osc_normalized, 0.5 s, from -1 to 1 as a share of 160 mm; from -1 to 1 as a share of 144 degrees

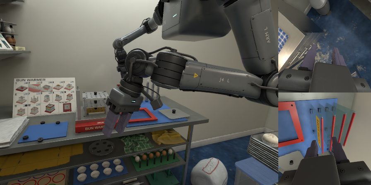R 253 -617 286, -13 -42 -90, 37 -86 34, 38. L 296 224 262, 34 0 -94, -68 -70 -25, 42. Base. Camera 278 633 482, -12 -96 -25, -99 11 5

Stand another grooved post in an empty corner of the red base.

[-0.436, -0.711, -0.047, 0.018, 0.028, -0.073, 0.18, 0.000, 0.000, 0.000, 0.000, 0.000, 0.000, 0.11, 0.000, 0.000, 0.000]
